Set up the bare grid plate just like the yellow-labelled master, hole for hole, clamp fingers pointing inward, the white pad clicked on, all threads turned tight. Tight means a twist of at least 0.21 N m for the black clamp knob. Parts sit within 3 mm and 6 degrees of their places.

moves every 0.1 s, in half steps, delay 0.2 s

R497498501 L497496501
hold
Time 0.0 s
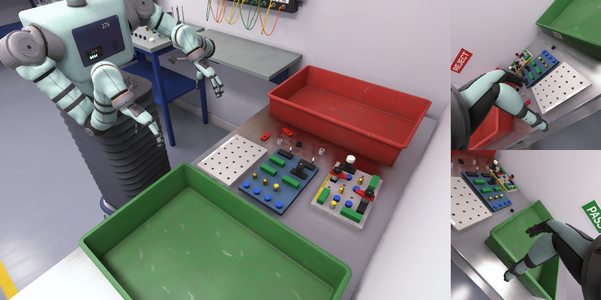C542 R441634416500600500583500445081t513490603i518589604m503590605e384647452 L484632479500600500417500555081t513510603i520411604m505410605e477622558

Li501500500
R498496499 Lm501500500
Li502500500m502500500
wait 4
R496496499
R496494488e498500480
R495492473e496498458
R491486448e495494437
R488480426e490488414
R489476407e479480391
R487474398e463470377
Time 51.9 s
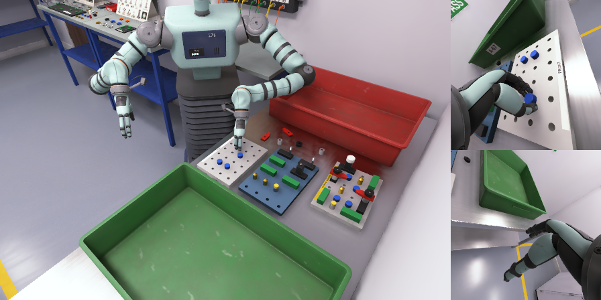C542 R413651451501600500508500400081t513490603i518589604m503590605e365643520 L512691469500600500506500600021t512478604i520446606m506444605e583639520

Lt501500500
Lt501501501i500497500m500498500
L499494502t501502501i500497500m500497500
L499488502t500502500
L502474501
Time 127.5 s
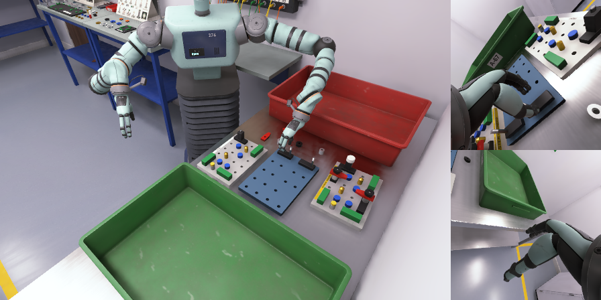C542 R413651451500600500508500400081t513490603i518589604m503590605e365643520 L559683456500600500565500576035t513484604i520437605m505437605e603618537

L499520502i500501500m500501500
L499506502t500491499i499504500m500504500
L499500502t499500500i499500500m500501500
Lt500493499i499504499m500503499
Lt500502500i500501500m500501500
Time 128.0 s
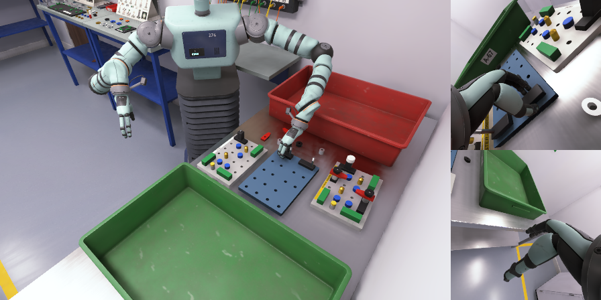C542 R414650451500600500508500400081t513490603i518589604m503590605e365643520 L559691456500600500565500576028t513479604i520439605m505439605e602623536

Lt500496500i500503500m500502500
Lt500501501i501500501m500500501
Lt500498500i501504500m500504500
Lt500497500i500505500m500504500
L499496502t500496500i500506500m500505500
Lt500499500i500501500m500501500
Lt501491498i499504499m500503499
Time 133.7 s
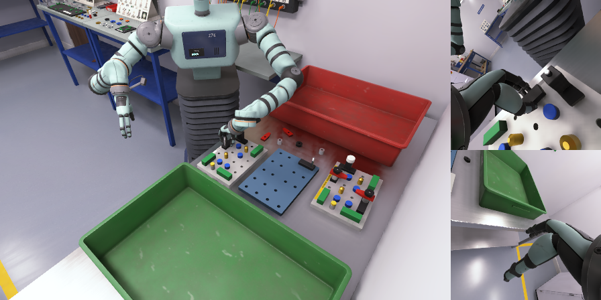C542 R413651451501600500508500400081t513490603i518589604m503590605e364643520 L501691472500600500576500435019t513476604i520445605m505445605e567635506

hold
L501498503t502483494i499509497m500507497
Lt501493498i499504499m500503499
Lt500501500i500499500m500499500
Lt500501500
Lt500501500i500498500m500498500
Lt500502500i500498500m500498500
Lt500503500i500497500m500497500
Lm500498500
Lm500499500
L499494502t500503500i500497500m500497500
L499490502
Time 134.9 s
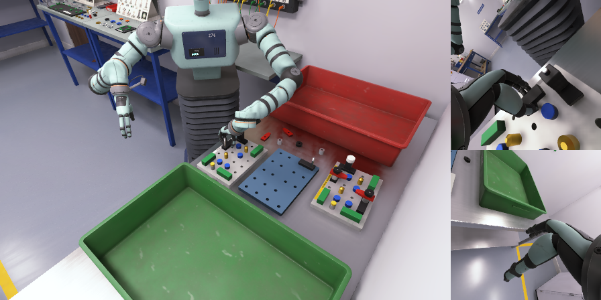C542 R413651451501600500508500400081t513490603i518589604m503590605e364643520 L502691472500600500576500435027t512480604i520441605m506441605e566635506

L501478503
L501464503
L501446503
L502434501t501502500i500499500m500499500
L514440496500494500500i500498500
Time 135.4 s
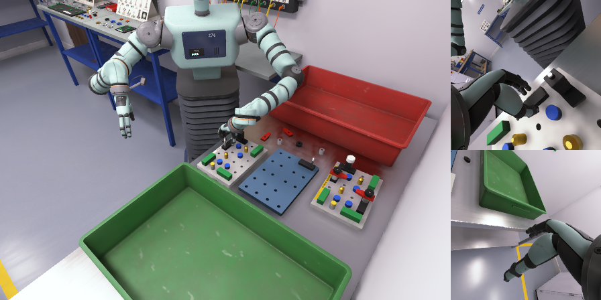C542 R413651451501600500508500400081t513490603i518589604m503590605e364643520 L501687472500600500576500435033t512483604i520438605m506438605e567633506

L529456491502486501500m500499500
L551470482502472501500t500501500i500499500m500499500
L572478470500458500500
L589486466500448500500
L599490461500442500500
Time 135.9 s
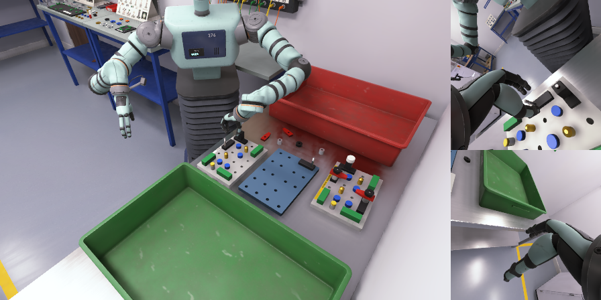C542 R413651451501600500508500400081t513490603i518589604m503590605e364643520 L507674469500600500583500444036t513485604i520436605m506437605e575626507

L601494460500440500500e553482542
L601496460500440500500
L602496458498440499500
L602496458498438499500
L601498460500438500500
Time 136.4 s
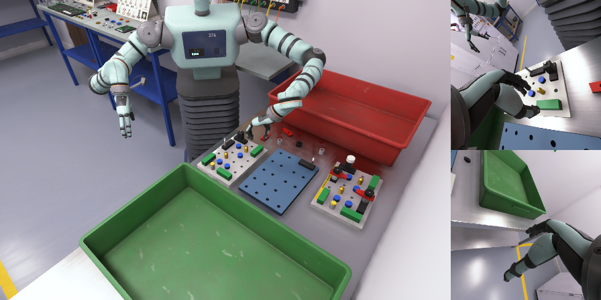C542 R413650451501600500508500400081t513490603i518589604m503590605e364643520 L534672458500600501600500495036t513485604i520436605m506436605e590621518

L601500460498440499500
L597500460499442497500
L590502462499446497500
L576504470498454499500
L561504477498462499500
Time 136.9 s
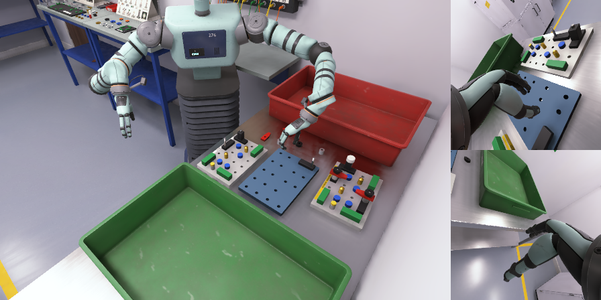C542 R414650451500600500508500400081t513490603i518589604m503590605e364643520 L561672446500600501586500550036t513485604i520436605m506436605e597619526

L542506483498474499500
L522506491500486500500
L510504497501492498500
hold
L499498502
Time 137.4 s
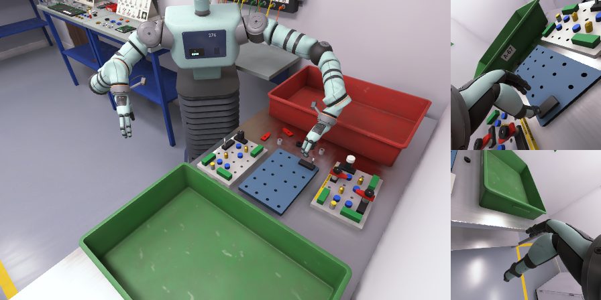C542 R414650451500600500508500400081t513490603i518589604m503590605e365643520 L577675440499600500567500574036t513485604i520436605m506436605e598619527

hold
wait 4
L497496501
hold
hold
L499512504
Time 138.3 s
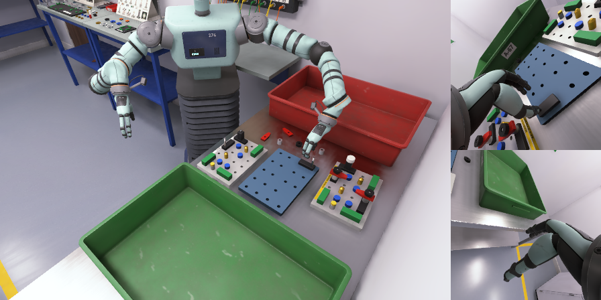C542 R414650451500600500508500400081t513490603i518589604m503590605e364643520 L577675439500600500566500575036t513485604i520436605m506436605e598619527

L498532506498498499500e495512496
L498548506
L499554504
L499550504
L499538504t500497500i500503500m500503500
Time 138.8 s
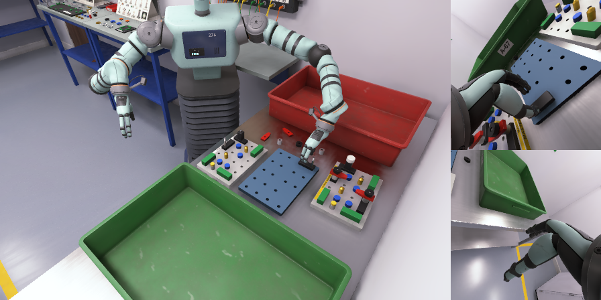C542 R414650451500600500508500400081t513490603i518589604m503590605e365643520 L577683440500600500565500576036t513485604i520436605m506436605e597622527

L499520504i500502500m500501500
L499506502t500490499i500505499m500504499
Lt499500500i500501500m500501500
Lt500493499i500504499m500504499
Lt501490498i499506499m500506499
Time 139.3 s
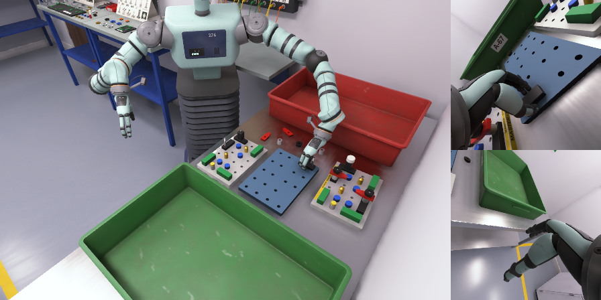C542 R414650451500600500508500400081t513490603i518589604m503590605e365643520 L577691440500600500565500576028t513480604i520440605m506439605e595627526

Lt502484496i499509498m499508498
Lt501484495i499508498m499507498
Lt501483495i499509499m500508498
Li499509498m500508498
hold
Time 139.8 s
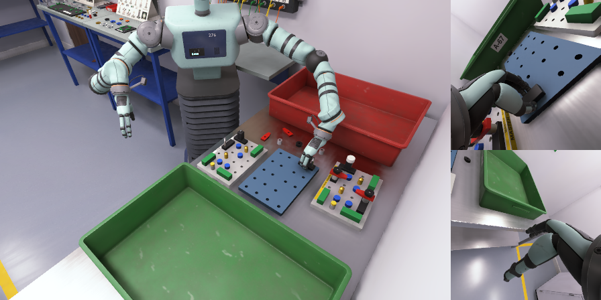C542 R414650451500600500508500400081t513490603i518589604m503590605e365643520 L577691440500600500565500576019t513476604i520444604m505444604e595627526

Lt502482494
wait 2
L499494502
L499490502
L499486502
L499482504
L499478504500502500500
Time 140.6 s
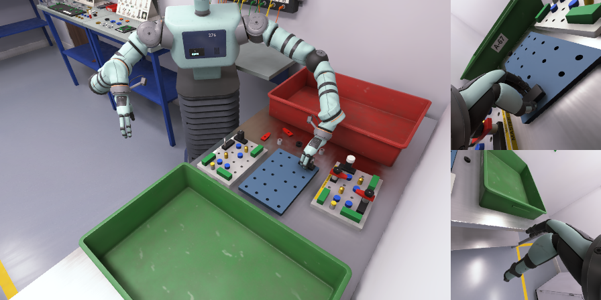C542 R414651451500600500508500400081t513490603i518589604m503590605e365643520 L577691440500600500565500576019t513476604i519444605m505444605e595627526

L497476501
L492470497500496500500
L485466495500488500500
L465468485500476500500
L445474476500462500500
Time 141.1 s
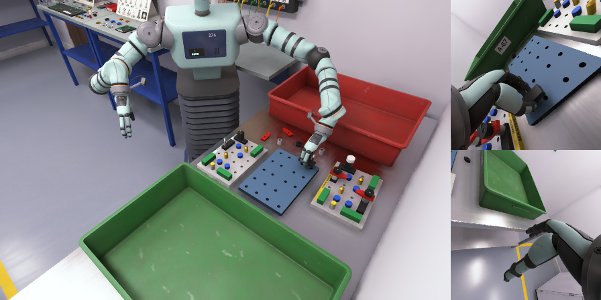C542 R414651451500600500508500400081t513490603i518589604m503590605e365643520 L576685439500600500564500577019t513476604i519444605m505444605e596624527

L425480471500450500500
L412484473500442500500
L408488478500438500500
L406490484498436499500
L406492490498436499500e443508446
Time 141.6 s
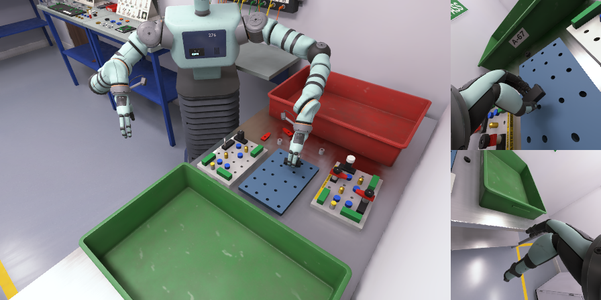C542 R414651451500600500508500400081t513490603i518589604m503590605e365643520 L558680432500600501526499597019t513476604i519444605m505444605e593617521

L408494497498436499500e433512442
L404496506498434499500e423516443
L406500513500434500500e413520446
L410502521500438500500e407518450
L414508527501442498500
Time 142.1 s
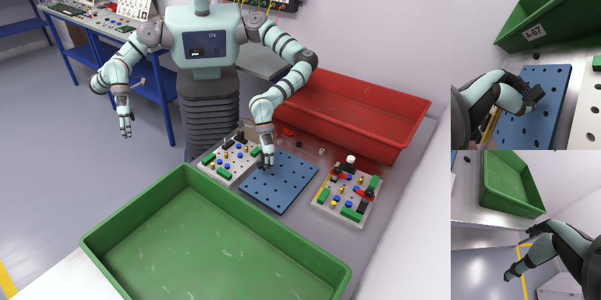C542 R413651451500600500508500400081t513490603i518589604m503590605e365643520 L532680431499600500465500594019t513476604i519444605m505444605e578619507

L427510527501452498500
L442512526501462498500
L465514521501474498500
L483514513500486500500
L494508506
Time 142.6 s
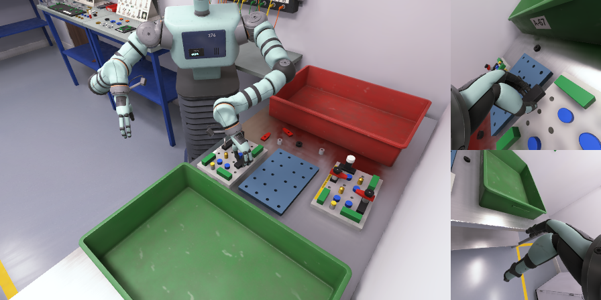C542 R413651451501600500508500400081t513490603i518589604m503590605e364643520 L513684437500600500428500569019t513476604i519444605m505444605e556623498

L498502506
L501498504
Lt501483495m500508497
hold
hold
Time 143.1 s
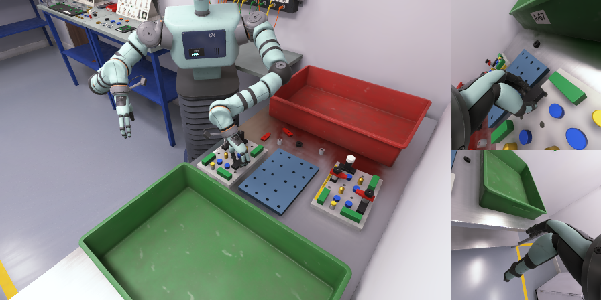C542 R413651451501600500508500400081t513490603i518589604m503590605e364643520 L511686438500600500425500566019t513476604i519444605m505444605e553625497

hold
L503496503500498500500
L505494504
hold
hold
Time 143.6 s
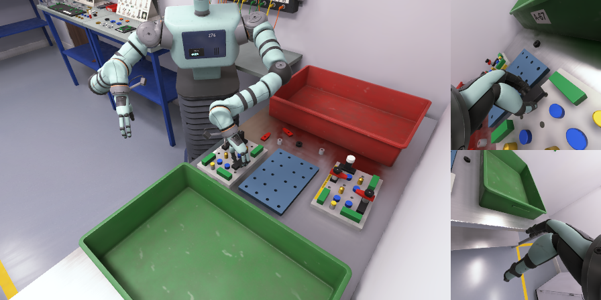C542 R413651451501600500508500400081t513490603i518589604m503590605e364643520 L511686438500600500425500566019t513476604i519444605m506444605e552625497

L501496503
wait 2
L498498499
L497500497
L499502497
L500502500
L502502501
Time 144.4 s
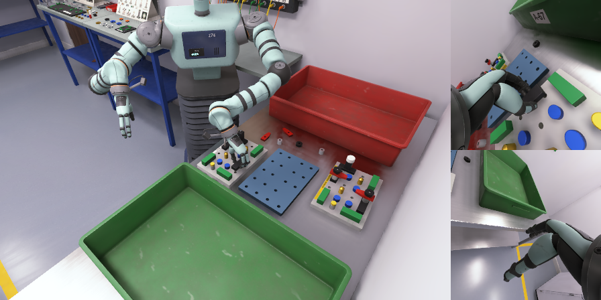C542 R413651451501600500508500400081t513490603i518589604m503590605e364643520 L511686437500600500425500566019t513476604i519444605m506444605e552625497

L501504503
L501506503
L501506503
L501506503
L501508503
